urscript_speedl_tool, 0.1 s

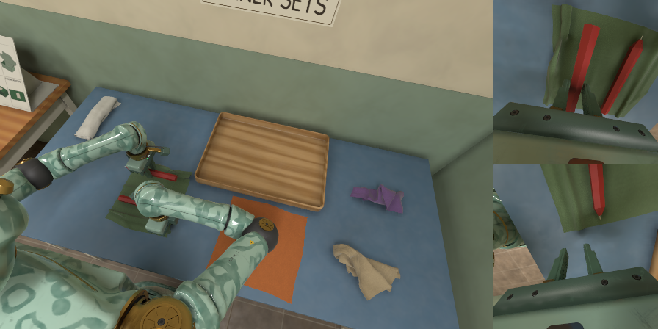R -206 792 259, 0 100 1, 24 -1 97, 30. L -309 801 460, 2 100 1, -23 2 -97, 24. Base. Camera 874, 4 85 53, 100 -5 0

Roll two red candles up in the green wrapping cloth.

speedl(in_tool([0.000, 0.000, 0.000, 0.00, 0.00, 0.00]), a=5) # right
rq_move(185) # right
speedl(in_tool([0.020, 0.125, 0.026, 0.00, 0.00, 0.00]), a=5) # left
rq_move(207) # left
set_base([0.000, 0.000, 0.00])
